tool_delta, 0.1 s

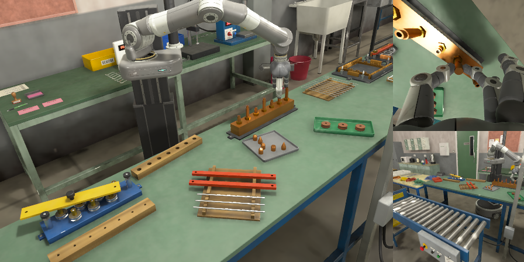R 365 682 1510, 2 100 4, 27 -5 96, 13, tips 0 -19 175, 30 94 176, 0 18 177, -30 95 176. Base. Camera 801, -4 50 87, 100 9 0

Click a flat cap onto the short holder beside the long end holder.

R500499500500500500487t500523490i500500500m500461478r500500500 B500500500
